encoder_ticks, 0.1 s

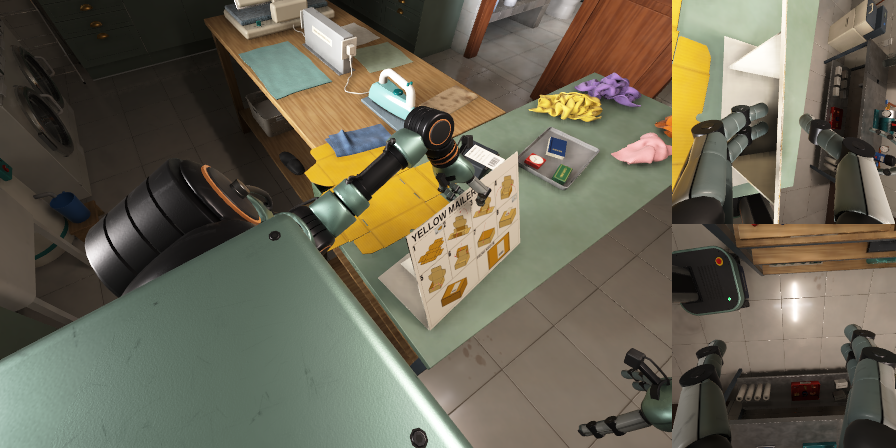R joints 23 -4 90 1 -111 6, 531 -191 1009, 2 9 -100, 100 -7 1, 126, tips 0 -75 146, 12 74 147, -12 74 147. L joints 23 19 94 43 -87 106, 619 251 1098, 45 -41 -79, 5 -88 48, 34, tips 0 26 146, 12 -25 146, -12 -25 146. Torso joints 885. Base. Head 54 54. Camera 96 60 1636, 34 47 -81, 81 -58 0
2305,2000,3070,2060,785,2114,126,0,-75,146,12,74,147,-12,74,147,2311,2266,3118,2539,1058,3256,34,0,26,146,12,-25,146,-12,-25,146,885,0,0,2048,2668,2666

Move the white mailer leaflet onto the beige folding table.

2305,2000,3070,2060,785,2114,126,0,-75,146,12,74,147,-12,74,147,2311,2267,3119,2539,1058,3257,26,0,21,146,12,-22,146,-12,-22,146,885,0,0,2048,2668,2666
